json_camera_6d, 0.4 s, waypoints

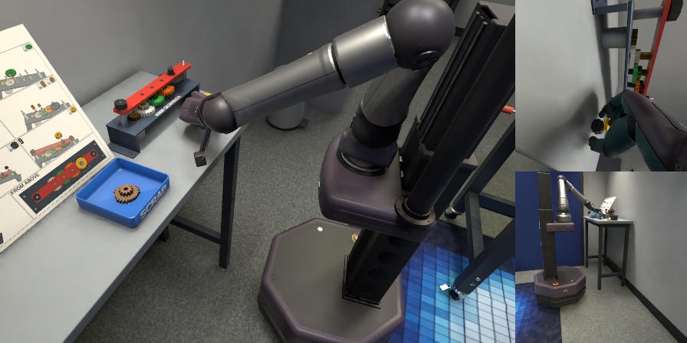R -133 -128 882, 21 4 98, -92 -34 21, 24, tips 15 20 124, 15 74 126, 6 43 74, -10 40 66, -22 40 59. Base. Camera 1357, 10 -73 -68
{"arm": {"position": [-0.133, -0.128, 0.882], "rotation": [-0.340, 0.940, 0.031, -0.917, -0.339, 0.210], "gripper": 0.024, "thumb": [0.015, 0.020, 0.124], "index": [0.015, 0.074, 0.126], "middle": [0.006, 0.043, 0.074], "ring": [-0.010, 0.040, 0.066], "little": [-0.022, 0.040, 0.059]}, "base": [0.000, 0.000, 0.000]}

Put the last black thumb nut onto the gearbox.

{"arm": {"position": [-0.134, -0.128, 0.883], "rotation": [-0.340, 0.940, 0.031, -0.917, -0.339, 0.210], "gripper": 0.012, "thumb": [0.015, 0.028, 0.124], "index": [0.015, 0.064, 0.126], "middle": [0.007, 0.043, 0.074], "ring": [-0.010, 0.040, 0.066], "little": [-0.022, 0.040, 0.059]}, "base": [0.001, 0.000, 0.000]}
